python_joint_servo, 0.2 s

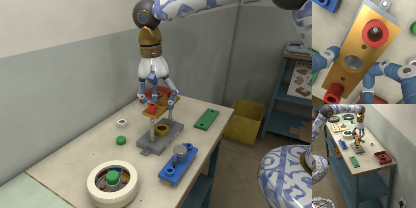R joints -8 32 9 77 -6 78 17, 547 113 124, -10 -4 -99, 100 0 -10, 31, tips 0 -45 146, 5 11 139, -5 11 140. Torso joints 465. Base. Camera 252 610 431, 46 -75 -47, -86 -52 0
arm.servo_j([-0.139, 0.558, 0.151, 1.341, -0.097, 1.354, 0.292])
arm.gripper.move(0.031)
arm.move_thumb(0.000, -0.045, 0.146)
arm.move_index(0.005, 0.011, 0.139)
arm.move_middle(-0.005, 0.011, 0.140)
torso.move(0.465)
base.move(0.000, 0.000, 0.000)

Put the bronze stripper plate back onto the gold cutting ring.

arm.servo_j([-0.140, 0.571, 0.149, 1.371, -0.102, 1.314, 0.292])
arm.gripper.move(0.016)
arm.move_thumb(0.000, -0.004, 0.130)
arm.move_index(-0.018, -0.010, 0.116)
arm.move_middle(0.019, -0.012, 0.115)
